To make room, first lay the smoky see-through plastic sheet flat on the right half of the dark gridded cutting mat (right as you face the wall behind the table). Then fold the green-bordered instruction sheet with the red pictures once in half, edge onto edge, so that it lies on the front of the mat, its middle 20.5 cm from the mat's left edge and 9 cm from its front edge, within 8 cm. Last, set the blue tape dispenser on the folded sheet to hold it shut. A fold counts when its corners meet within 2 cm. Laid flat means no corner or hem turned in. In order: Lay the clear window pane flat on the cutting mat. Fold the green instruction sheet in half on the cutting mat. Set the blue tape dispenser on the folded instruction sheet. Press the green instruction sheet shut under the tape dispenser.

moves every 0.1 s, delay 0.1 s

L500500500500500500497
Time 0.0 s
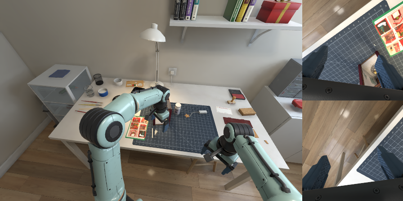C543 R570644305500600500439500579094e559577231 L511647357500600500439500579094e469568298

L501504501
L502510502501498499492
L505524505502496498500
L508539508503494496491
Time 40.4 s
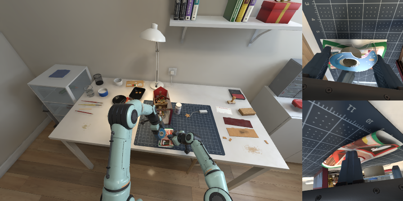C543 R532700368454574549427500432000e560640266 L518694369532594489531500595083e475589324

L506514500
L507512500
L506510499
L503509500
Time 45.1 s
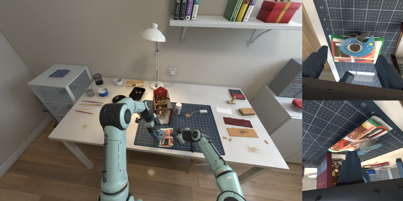C543 R535687365454574549427500431000e567630262 L513686369541590488527500596094e470584320

R495524507 L511515502
R498520503
R500517501 L502503501
R501515500
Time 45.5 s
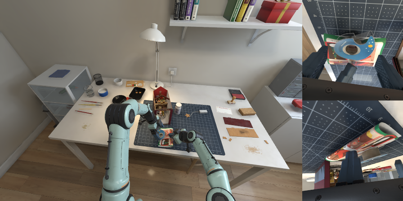C543 R533696368454574549427500432000e561637266 L517691370542590488526500596094e472588324

R502513499
R501512499
R501508500
hold
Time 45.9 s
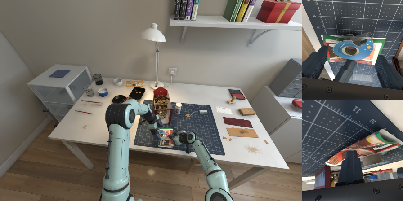C543 R533700368454574549427500432000e561640266 L517691370542590488526500596094e472588324

hold
hold
hold
L502505499
L505510499
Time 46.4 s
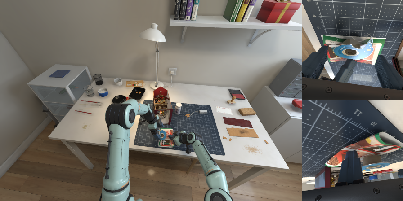C543 R534700368454574549427500432000e561640266 L517691370542590488526500596094e472588324

L507515498
L507518499
L505518499
L503515499
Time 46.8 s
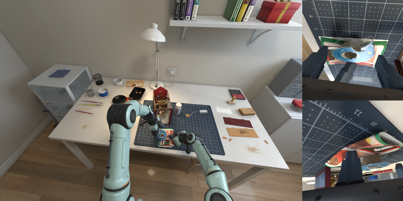C543 R534700368454574549427500432000e561640266 L519695369542590488526500596094e473591326

L502510500
hold
hold
hold
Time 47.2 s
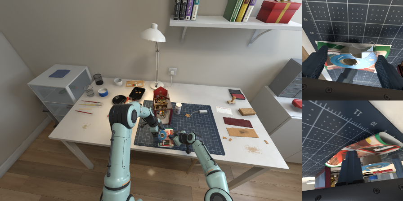C543 R534700368454574549427500432000e561640266 L519698369542590488526500596094e474592327

L500500500500500500460
L500500500500500500460
L500500500500500500460
L500500500500500500490
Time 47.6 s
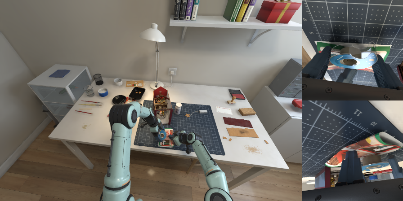C543 R534700368454574549427500432000e561640266 L519698369542590488526500596082e474592327

L500500500500500500490
L500500500500500500490
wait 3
L502498500
L505496500
L508497499
L509501499
L507505499
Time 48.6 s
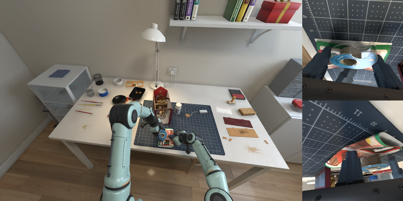C543 R534700368454574549427500432000e561640266 L521697369542590488526500596082e475592327

L504507500
hold
hold
hold
